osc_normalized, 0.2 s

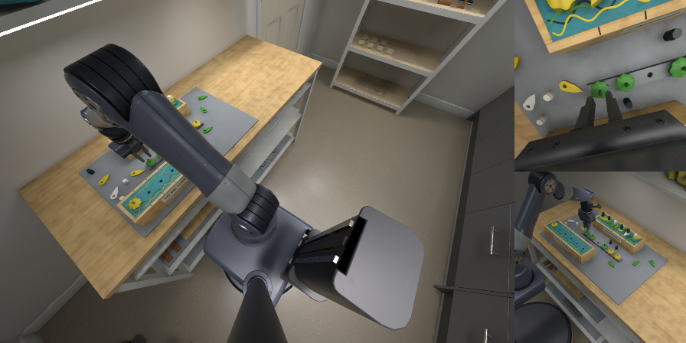R 582 48 77, -1 0 -100, -1 -100 0, 22. Base. Camera -22 101 674, 27 -39 -88, -82 -57 0

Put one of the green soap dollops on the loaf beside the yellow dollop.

[-0.005, -0.004, -0.129, 0.000, 0.000, 0.000, 0.60, 0.000, 0.000, 0.000]
